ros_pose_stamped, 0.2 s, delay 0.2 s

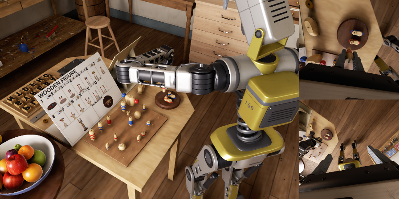R 393 -94 546, 0 0 -100, 0 -100 0, 110. L 409 224 133, 0 0 -100, -73 -68 0, 21. Base. Camera -551 577 983, 70 -20 -68, -27 -96 0
right_pose: {position: {x: 0.3925, y: -0.0941, z: 0.5456}, orientation: {x: 1.000, y: 0.000, z: 0.000, w: 0.000}}
right_gripper: {position: 0.1100}
left_pose: {position: {x: 0.4094, y: 0.2238, z: 0.1332}, orientation: {x: 0.916, y: -0.401, z: 0.000, w: 0.001}}
left_gripper: {position: 0.0212}
base: {forward: 0.0000, left: 0.0000, turn_left: 0.000}

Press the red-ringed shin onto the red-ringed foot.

right_pose: {position: {x: 0.3924, y: -0.0939, z: 0.5457}, orientation: {x: 1.000, y: 0.000, z: 0.000, w: 0.000}}
left_pose: {position: {x: 0.4120, y: 0.2086, z: 0.1203}, orientation: {x: 0.916, y: -0.400, z: 0.002, w: 0.002}}
left_gripper: {position: 0.0002}
base: {forward: -0.0002, left: 0.0000, turn_left: 0.000}
